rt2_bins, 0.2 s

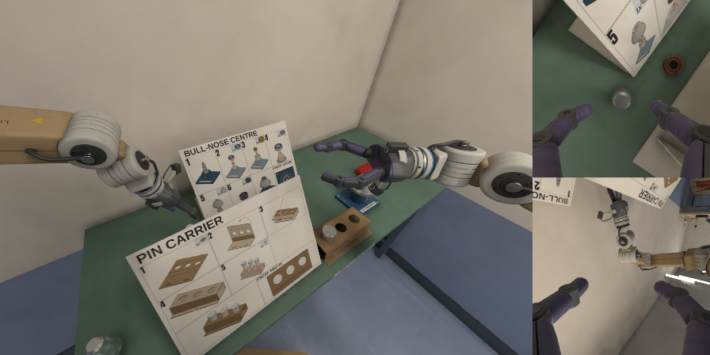R 401 -93 392, -1 100 0, -100 -1 0, 74, tips 0 -46 146, 0 45 146. L 449 268 157, 29 -9 -95, -29 -96 0, 64, tips 0 40 146, 0 -40 146. Base. Head 3 41. Camera 102 4 610, 75 4 -66, 5 -100 0

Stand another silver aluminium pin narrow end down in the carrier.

0 128 128 128 128 128 128 104 128 128 128 128 128 128 127 129 125 128 128 128 135 128 125 128 128 131 128 128 128 128 128 128
